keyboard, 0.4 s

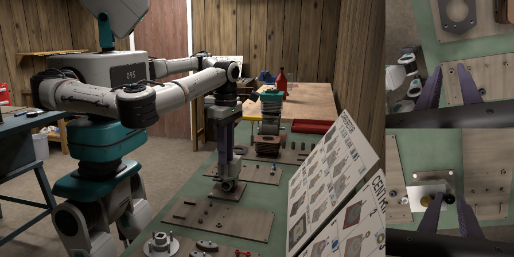R 89 352 879, 0 100 0, -56 0 -83, 29. L 104 384 1179, 0 100 0, 93 0 -36, 30. Base. Camera 480, -1 28 96, 100 3 0

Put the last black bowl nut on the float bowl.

R> a29 r26 s27 q18 L> d15 f8 s58 e10
